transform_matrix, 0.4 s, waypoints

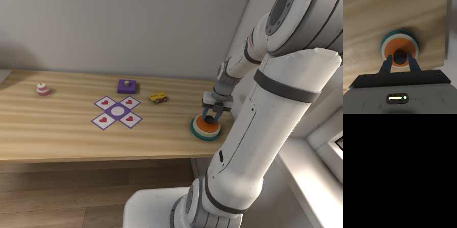R 416 -118 72, 1 0 -100, -22 -98 0, 43. Camera -52 179 579, 68 -18 -71, -12 -98 14
matrix: 0.976 -0.216 0.008 0.416 -0.216 -0.976 -0.002 -0.118 0.008 0.001 -1.000 0.072; gripper: 0.043

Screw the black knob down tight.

matrix: 0.770 0.638 0.007 0.416 0.638 -0.770 -0.002 -0.117 0.004 0.006 -1.000 0.072
